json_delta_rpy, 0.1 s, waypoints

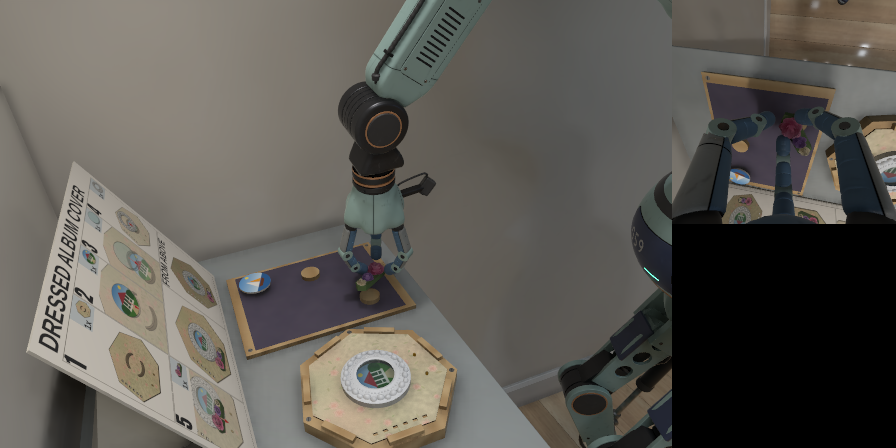R 509 65 63, 4 -13 -99, 3 99 -13, 28, tips 0 -20 146, 21 10 146, -20 10 147. Base. Camera 481 736 539, 11 -85 -51, -99 -7 -9

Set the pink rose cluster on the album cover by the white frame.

{"arm": {"position": {"x": -15.9, "y": 44.1, "z": -0.2}, "rotation": {"roll": 3.9, "pitch": 0.8, "yaw": -33.5}, "grip": 0.10, "thumb": {"thumb_x": 0.0, "thumb_y": -0.4, "thumb_z": -0.8}, "index": {"index_x": -2.8, "index_y": 0.2, "index_z": -0.8}, "middle": {"middle_x": 2.3, "middle_y": -0.6, "middle_z": -0.8}}, "base": {"forward": -0.1, "left": 0.0, "turn_left": 0.0}}
